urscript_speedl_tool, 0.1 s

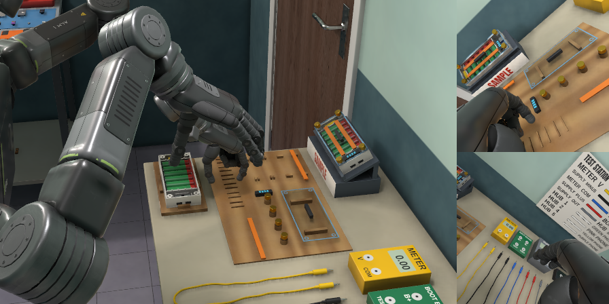R -19 498 811, 0 100 0, 98 0 19, 96, tips 15 -12 123, 21 106 124, 4 106 125, -13 107 122, -28 104 102. L -2 792 1196, -1 100 0, -98 -1 -18, 31, tips 15 -15 124, 15 -78 125, 6 -43 74, -10 -40 66, -22 -39 60. Base. Camera 856, 0 52 85, 100 0 0

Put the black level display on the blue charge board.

speedl(in_tool([0.000, 0.000, 0.000, 0.00, 0.00, 0.00]), a=5) # right
rq_move(0) # right
set_thumb([0.000, 0.000, 0.000]) # right
set_index([0.000, 0.000, 0.000]) # right
set_middle([0.000, 0.000, 0.000]) # right
set_ring([0.000, 0.000, 0.000]) # right
set_little([0.000, 0.000, 0.000]) # right
speedl(in_tool([-0.006, -0.205, 0.032, 0.02, 0.01, -0.08]), a=5) # left
rq_move(172) # left
set_thumb([0.000, 0.000, 0.000]) # left
set_index([0.000, 0.000, 0.000]) # left
set_middle([0.000, 0.000, 0.000]) # left
set_ring([0.000, 0.000, 0.000]) # left
set_little([0.000, 0.000, 0.000]) # left
set_base([0.000, 0.000, 0.00])
